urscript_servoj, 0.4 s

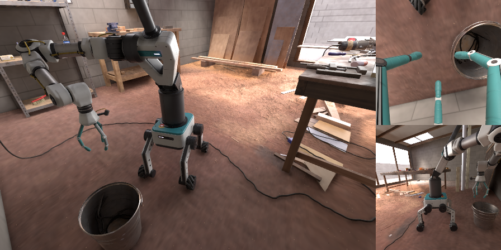R joints 128 66 -122 131 -107 69 -132, 452 -230 464, 0 0 -100, 94 34 0, 81, tips 0 -47 200, 40 23 200, -41 23 200. Torso joints 19. Base. Camera 979 440 1009, -81 -28 -52, -31 95 -3
servoj([2.2267, 1.1522, -2.1334, 2.2880, -1.8692, 1.1966, -2.3096])
rq_move(138)
set_thumb([0.000, -0.047, 0.200])
set_index([0.040, 0.023, 0.200])
set_middle([-0.041, 0.023, 0.200])
set_torso([0.019])
set_base([0.000, 0.000, 0.0000])

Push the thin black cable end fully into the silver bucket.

halt
